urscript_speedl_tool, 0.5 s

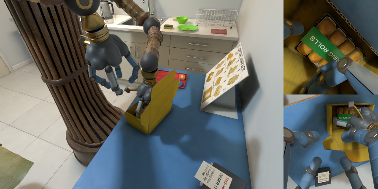R -93 310 470, 16 97 20, 98 -18 10, 65, tips 0 -42 179, 42 0 179, 0 42 179, -42 0 179. L 22 585 605, 0 100 0, -77 0 63, 0, tips 0 -35 116, 80 0 179, 0 5 140, -80 0 179. Base. Camera 1408, -2 62 78, 100 3 0

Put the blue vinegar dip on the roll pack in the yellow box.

speedl(in_tool([0.000, 0.000, 0.000, 0.00, 0.00, 0.00]), a=5) # right
rq_move(170) # right
set_thumb([0.000, 0.000, 0.000]) # right
set_index([0.000, 0.000, 0.000]) # right
set_middle([0.000, 0.000, 0.000]) # right
set_ring([0.000, 0.000, 0.000]) # right
speedl(in_tool([-0.092, 0.012, -0.159, 0.00, 0.00, 0.00]), a=5) # left
rq_move(255) # left
set_thumb([0.000, 0.000, 0.000]) # left
set_index([0.000, 0.000, 0.000]) # left
set_middle([0.000, 0.001, -0.002]) # left
set_ring([0.000, 0.000, 0.000]) # left
set_base([0.000, 0.000, 0.000])
